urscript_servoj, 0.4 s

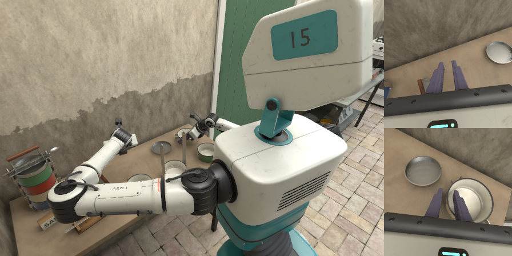R joints 48 9 -47 68 -142 56 2, 670 7 41, 54 41 -73, 60 -80 0, 28. L joints 82 71 -90 108 -128 52 51, 595 360 154, 69 0 -73, 0 -100 0, 22. Torso joints 351. Base. Camera -259 423 831, 73 -38 -57, -45 -89 2
servoj([0.8393, 0.1595, -0.8246, 1.1949, -2.4869, 0.9764, 0.0332]) # right
rq_move(199) # right
servoj([1.4316, 1.2309, -1.5745, 1.8871, -2.2258, 0.9038, 0.8912]) # left
rq_move(212) # left
set_torso([0.351])
set_base([0.000, 0.000, 0.0000])

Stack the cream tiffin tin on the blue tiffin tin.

servoj([0.8398, 0.1593, -0.8245, 1.1940, -2.4862, 0.9761, 0.0326]) # right
rq_move(254) # right
set_base([0.000, 0.000, 0.0001])
